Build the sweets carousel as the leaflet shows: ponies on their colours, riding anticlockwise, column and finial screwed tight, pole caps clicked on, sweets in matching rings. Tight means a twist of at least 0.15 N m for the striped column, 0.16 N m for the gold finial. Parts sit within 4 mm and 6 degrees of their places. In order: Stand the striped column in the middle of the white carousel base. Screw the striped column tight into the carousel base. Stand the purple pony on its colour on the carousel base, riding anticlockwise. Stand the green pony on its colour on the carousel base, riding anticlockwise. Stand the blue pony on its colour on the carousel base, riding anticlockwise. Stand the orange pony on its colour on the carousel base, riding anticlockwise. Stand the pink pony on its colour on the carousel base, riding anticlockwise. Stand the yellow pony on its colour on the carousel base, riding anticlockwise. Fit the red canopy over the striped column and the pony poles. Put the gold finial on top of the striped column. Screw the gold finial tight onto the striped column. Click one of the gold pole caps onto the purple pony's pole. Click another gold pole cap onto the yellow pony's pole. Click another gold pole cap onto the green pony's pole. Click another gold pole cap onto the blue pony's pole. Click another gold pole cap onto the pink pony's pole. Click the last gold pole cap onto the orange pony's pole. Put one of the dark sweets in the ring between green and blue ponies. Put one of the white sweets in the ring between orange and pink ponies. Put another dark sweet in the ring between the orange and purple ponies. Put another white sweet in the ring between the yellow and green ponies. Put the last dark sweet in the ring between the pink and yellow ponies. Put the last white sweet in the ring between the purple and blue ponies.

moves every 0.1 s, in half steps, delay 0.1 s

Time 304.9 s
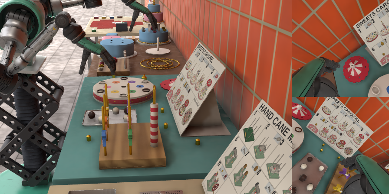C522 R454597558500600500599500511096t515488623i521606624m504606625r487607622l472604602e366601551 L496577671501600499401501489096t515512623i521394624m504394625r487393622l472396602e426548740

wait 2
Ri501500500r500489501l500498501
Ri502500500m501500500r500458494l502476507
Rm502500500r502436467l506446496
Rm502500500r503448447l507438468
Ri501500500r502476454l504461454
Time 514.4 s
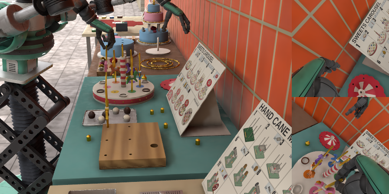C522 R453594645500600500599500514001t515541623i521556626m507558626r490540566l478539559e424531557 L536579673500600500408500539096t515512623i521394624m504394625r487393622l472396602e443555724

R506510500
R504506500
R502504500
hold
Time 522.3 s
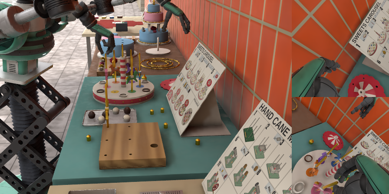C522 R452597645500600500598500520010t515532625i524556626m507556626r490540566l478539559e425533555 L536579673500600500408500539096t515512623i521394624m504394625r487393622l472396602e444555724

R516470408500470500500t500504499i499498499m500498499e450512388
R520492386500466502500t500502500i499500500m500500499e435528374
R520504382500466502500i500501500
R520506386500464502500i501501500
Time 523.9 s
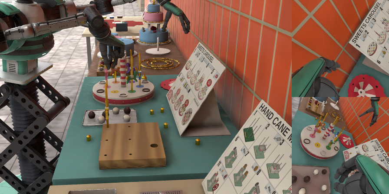C522 R467593561500600501543500590004t515537625i524556625m507556625r490540566l478539559e382554507 L536579673500600500408500539096t515512623i521394624m504394625r487393622l472396602e443555724

R518506396498468500500
R514504420498474500500
R510502448498482500500
R504502476
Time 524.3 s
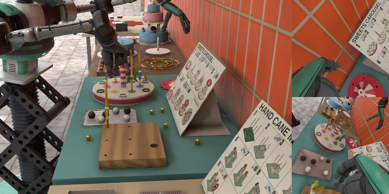C522 R470594542500600501525499597004t515537625i524556625m507556625r490540566l478539559e386555508 L536579673500600500408500539096t515512623i521394624m504394625r487393622l472396602e443555724

R502500492
hold
R500498500
hold
Rt500495500i499498500
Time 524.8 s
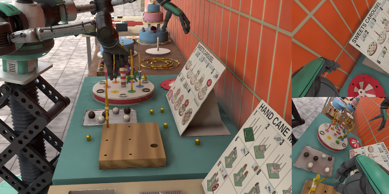C522 R471594537500600500520500598004t515537625i524556625m507556625r490540566l478539559e388555509 L536579673500600500408500539096t515512623i521394624m504394625r487393622l472396602e443555724

hold
Rt500495500
Rt499494500i499498500
Rt499493500i499499500
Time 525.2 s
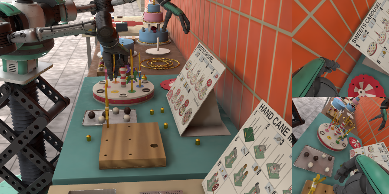C522 R471594537500600500520500598008t515532625i523554625m507556625r490540566l478539559e388555509 L536579673500600500408500539096t515512623i521394624m504394625r487393622l472396602e443555724

Rt499493500i499500500
Rt499493500
Ri499501500
hold
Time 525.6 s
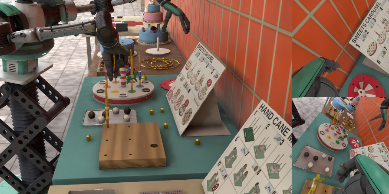C522 R471594537500600500520500598016t514524625i522554625m507556625r490540566l478539559e388555509 L536579673500600500408500539096t515512623i521394624m504394625r487393622l472396602e443555724

hold
hold
R480506508
R462516514
R460536512e462506486
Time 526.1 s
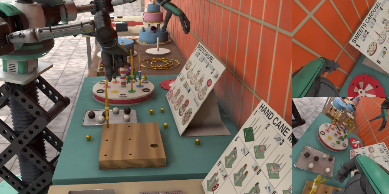C522 R469595538500600500520500598018t513522625i521555625m507556625r490540566l478539559e387556508 L536579673500600500408500539096t515512623i521394624m504394625r487393622l472396602e443555724

R474550506
R488550498
R494540494
R500518494
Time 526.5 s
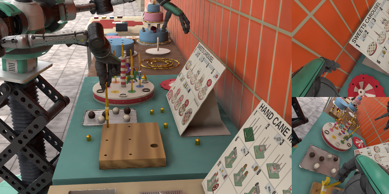C522 R464603539500600500520500598018t513522625i521555625m507556625r490540566l478539559e381558506 L536579673500600500408500539096t515512623i521394624m504394625r487393622l472396602e443555724

R500506496
hold
hold
hold
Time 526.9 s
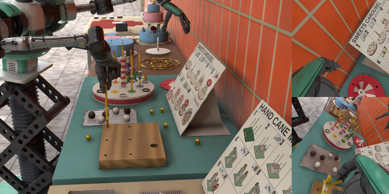C522 R464606538500600500520500598018t513522625i521555625m507556625r490540566l478539559e381558506 L536579673500600500408500539096t515512623i521394624m504394625r487393622l472396602e443555724

Rt499502501
Rt501510499
Rt501511498
Rt502512497
Rt501509498
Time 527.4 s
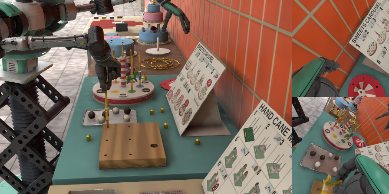C522 R464606538500600500520500598009t514531624i521555625m507556625r490540566l478539559e381558506 L536579673500600500408500539096t515512623i521394624m504394625r487393622l472396602e443555724

Rt501507499
Rt501506499
Rt501506499i500499500
Ri499498499
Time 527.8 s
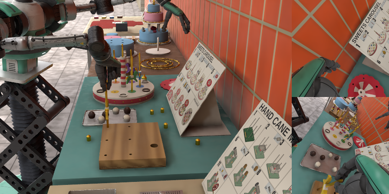C522 R464606538500600500520500598003t515538622i521555625m507556625r490540566l478539559e381558506 L536579673500600500408500539096t515512623i521394624m504394625r487393622l472396602e443555724

Ri499498500
Rt500503500
hold
Ri500497499
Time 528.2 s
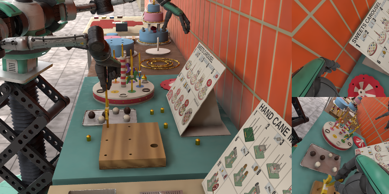C522 R464605538500600500520500598002t515539623i521555626m507557625r490540566l478539559e381558506 L536579673500600500408500539096t515512623i521394624m504394625r487393622l472396602e443555724

R500494500i500496499
R500484500
R500472502
R498468502
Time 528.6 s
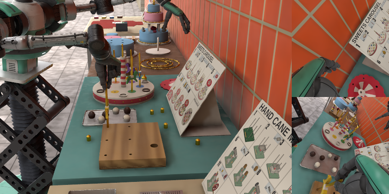C522 R464604538500600500520500598002t515539623i521554626m507557625r490540566l478539559e381558506 L536579673500600500408500539096t515512623i521394624m504394625r487393622l472396602e443555724

R498474500
hold
R500496500
hold
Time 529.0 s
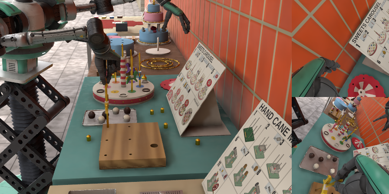C522 R464600538500600500520500598002t515539623i521554626m507557625r490540566l478539559e381557506 L536579673500600500408500539096t515512623i521394624m504394625r487393622l472396602e443555724

hold
R500480500
R500458500
R500440502500506500500
R498438506500514500500
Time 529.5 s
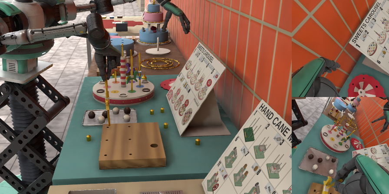C522 R464594538500600500520500598002t515539623i521554626m507557625r490540566l478539559e381556506 L536579673500600500408500539096t515512623i521394624m504394625r487393622l472396602e443555724

R498442518500524500500
R498454532500532500500
R498472550500536500500e478488494
R498486562500538500500e478488494
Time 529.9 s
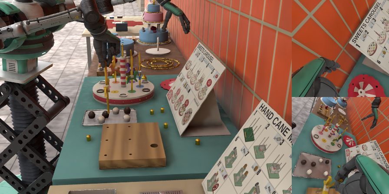C522 R464585541500600500534500594002t515539623i521554626m507557625r490540566l478539559e379554506 L536579673500600500408500539096t515512623i521394624m504394625r487393622l472396602e443555724

R498496568500540500500
R498498568502542500500
R498500568502542500500
R496500568500540500500
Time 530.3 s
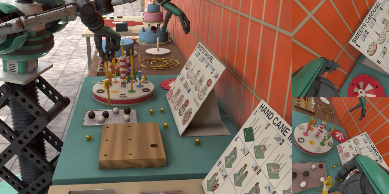C522 R464583556499600500561500579001t515539623i521554626m507557625r490540566l478539559e376552505 L536579673500600500408500539096t515512623i521394624m504394625r487393622l472396602e443555724

R496500570500540498500
R498498570500542498500
R498500570502542500500
R498500568502542500500
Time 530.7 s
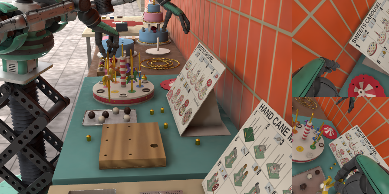C522 R464583569500600499581500559001t515539623i521554626m507557625r490540566l478539559e377551506 L536579673500600500408500539096t515512623i521394624m504394625r487393622l472396602e443555724

R498500568500542500500e538472516
R498500568500540500500e548466524
R498498570500540500500
R498500570500542500500
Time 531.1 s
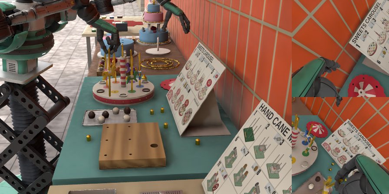C522 R463583583500600500594500534001t515539623i521554626m507557625r490540566l478539559e385546509 L536579673500600500408500539096t515512623i521394624m504394625r487393622l472396602e443555724

R498500570500542500500
R498500568500542500500
R498500568500542500500
R498498570500542500500e568458570
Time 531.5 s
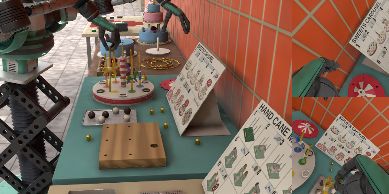C522 R463583595500600500600500509001t515539623i521554626m507557625r490540566l478539559e398539517 L536579673500600500408500539096t515512623i521394624m504394625r487393622l472396602e443555724

R498500570500540500500e564456580
R498500568500540500500e560464582
R498498570500540498500e558472588
R498498570500542498500e554476594
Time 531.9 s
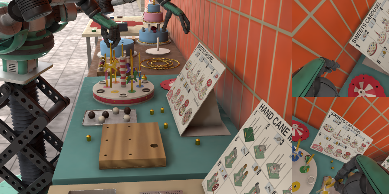C522 R463583611499600500597500478001t515539623i521554626m507557625r490540566l478539559e411532532 L536579673500600500408500539096t515512623i521394624m504394625r487393622l472396602e443555724

R498502568500542500500e546478598
R498506566500540500500
R498522556500538500500
R498534542500534500500
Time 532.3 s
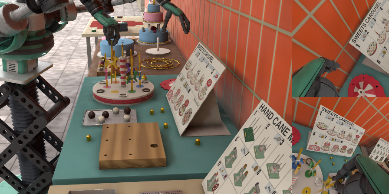C522 R463584624500600500587500451001t515539623i521554626m507557625r490540566l478539559e421527551 L536579673500600500408500539096t515512623i521394624m504394625r487393622l472396602e443555724

R498542522500526500500
R500540508500518500500
R500530500500510500500
R500518500
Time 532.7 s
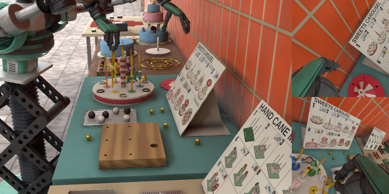C522 R462591629500600500578500438001t515539623i521554626m507557625r490540566l478539559e425530562 L536579673500600500408500539096t515512623i521394624m504394625r487393622l472396602e443555724

R500506500
hold
R498500500
hold
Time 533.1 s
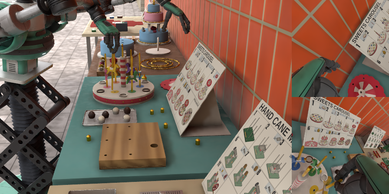C522 R463594629500600500577500436001t515539623i521554626m507557625r490540566l478539559e426531562 L536579673500600500408500539096t515512623i521394624m504394625r487393622l472396602e443555724

hold
hold
hold
R502500500
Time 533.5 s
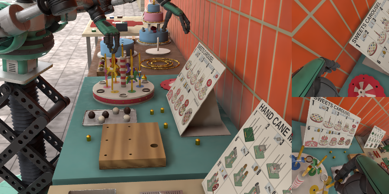C522 R462594629500600500577500436001t515539623i521554626m507557625r490540566l478539559e426531562 L536579673500600500408500539096t515512623i521394624m504394625r487393622l472396602e443555724

R504502500
R506504502
R508504504
R510506504
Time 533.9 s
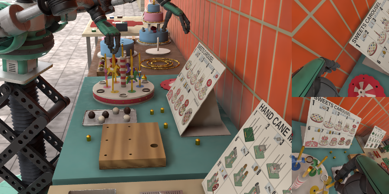C522 R463595629499600500577500437001t515539623i521554626m507557625r490540566l478539559e426532563 L536579673500600500408500539096t515512623i521394624m504394625r487393622l472396602e443555724

R508506504
R506504502
R504502502
hold
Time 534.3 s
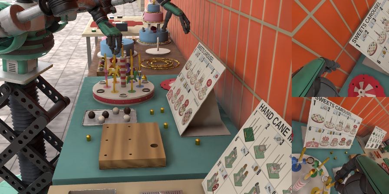C522 R465596629499600500577500437001t515539623i521554626m507557625r490540566l478539559e427533564 L536579673500600500408500539096t515512623i521394624m504394625r487393622l472396602e443555724

hold
R500500500
hold
hold
